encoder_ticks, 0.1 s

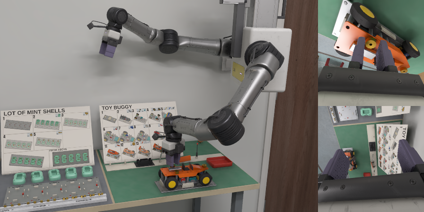R joints 92 -4 -55 43 58 -98 20, 703 20 1334, 29 11 -95, 34 -94 0, 94. L joints 43 44 -79 108 51 -79 14, 399 196 881, 0 0 -100, -78 -63 0, 25. Torso joints 486. Base. Camera 516 1584 1496, -4 -97 -25, -100 3 2
3096,1998,1422,2534,2705,937,2277,94,2536,2545,1147,3277,2630,1146,2205,25,486,0,0,2048

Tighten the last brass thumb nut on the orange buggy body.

3096,1998,1422,2534,2705,937,2277,94,2537,2542,1147,3273,2630,1146,2204,25,486,0,0,2048
